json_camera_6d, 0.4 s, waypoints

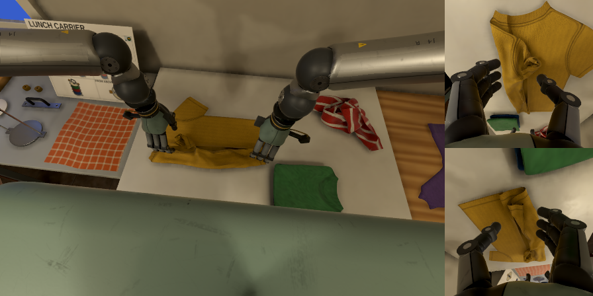R 129 -10 634, -14 40 91, -29 86 -42, 63, tips 0 -41 145, 23 39 147, 0 39 147, -23 39 147. L -175 -36 650, 13 45 88, 23 -88 41, 63, tips 0 41 145, 23 -39 146, 0 -39 147, -23 -39 146. Base. Head 6 64. Camera 1497, 0 -43 -90
{"right": {"position": [0.129, -0.010, 0.634], "rotation": [0.947, 0.322, 0.004, -0.290, 0.859, -0.422], "gripper": 0.063, "thumb": [0.000, -0.041, 0.145], "index": [0.023, 0.039, 0.147], "middle": [0.000, 0.039, 0.147], "ring": [-0.023, 0.039, 0.147]}, "left": {"position": [-0.175, -0.036, 0.650], "rotation": [-0.965, -0.151, 0.214, 0.230, -0.880, 0.415], "gripper": 0.063, "thumb": [0.000, 0.041, 0.145], "index": [0.023, -0.039, 0.146], "middle": [0.000, -0.039, 0.147], "ring": [-0.023, -0.039, 0.146]}, "base": [0.000, 0.000, 0.000], "head": [0.098, 1.122]}

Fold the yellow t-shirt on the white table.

{"right": {"position": [0.092, 0.005, 0.687], "rotation": [0.943, 0.307, -0.130, -0.330, 0.914, -0.237], "gripper": 0.063, "thumb": [0.000, -0.041, 0.145], "index": [0.023, 0.040, 0.147], "middle": [0.000, 0.039, 0.147], "ring": [-0.023, 0.039, 0.147]}, "left": {"position": [-0.161, -0.054, 0.703], "rotation": [-0.952, -0.275, 0.134, 0.306, -0.851, 0.426], "gripper": 0.063, "thumb": [0.000, 0.041, 0.145], "index": [0.023, -0.040, 0.146], "middle": [0.000, -0.040, 0.147], "ring": [-0.023, -0.040, 0.146]}, "base": [0.000, 0.000, 0.000], "head": [0.098, 1.121]}
